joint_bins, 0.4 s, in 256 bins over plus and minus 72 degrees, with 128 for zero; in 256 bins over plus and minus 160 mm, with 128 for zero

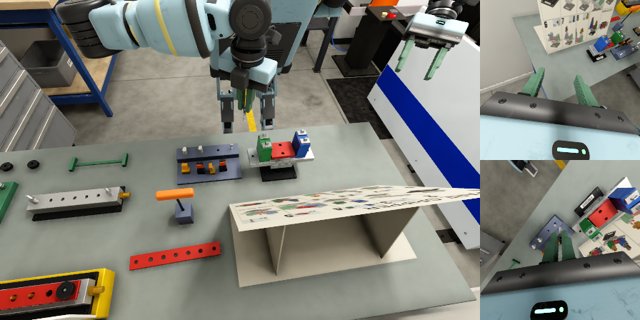R joints 119 28 -81 107 -81 100 -66, 441 -93 185, 0 -1 -100, 56 83 -1, 9. L joints 79 106 -47 137 -77 40 0, 408 338 230, 64 -44 -64, -57 -82 0, 58. Torso joints 441. Base. Camera 858 -165 566, -56 9 -82, 12 99 2

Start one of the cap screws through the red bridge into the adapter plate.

130 119 129 118 128 130 92 1 128 128 128 128 128 128 128 135 128 128 128 128
